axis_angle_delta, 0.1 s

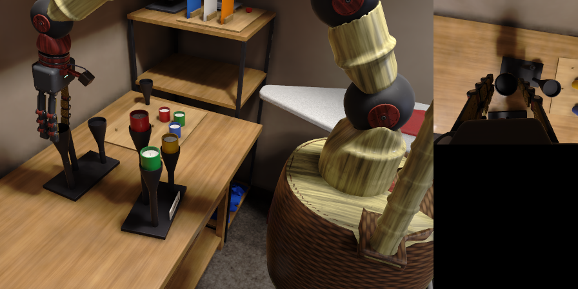R 757 108 225, 18 3 -98, 13 -99 0, 57. Base. Camera 141 703 728, 25 -78 -57, -94 -34 5

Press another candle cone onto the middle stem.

position: -0.1 -0.1 -0.2; rotation: -0.10 0.56 -0.82 0.6; gripper: 7.4
base: 0.0 0.0 0.0
